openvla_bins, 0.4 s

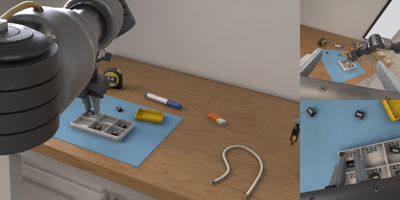R -165 21 1140, 5 71 70, 92 25 -31, 17. L -526 -219 963, 92 1 39, 39 11 -91, 110. Camera 536, 11 -91 -41

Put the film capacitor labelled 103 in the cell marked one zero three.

128 137 132 128 128 128 33 128 128 128 128 128 128 255
